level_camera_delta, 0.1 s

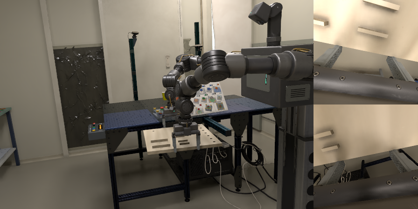R 73 463 1511, 0 100 2, -99 0 -11, 102. L 113 463 1144, 1 100 -2, 99 -1 11, 102. Base. Camera 574, -1 20 98, 100 7 0

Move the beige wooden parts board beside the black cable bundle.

R501495480494499500501 L498494521506499502499 B437498543
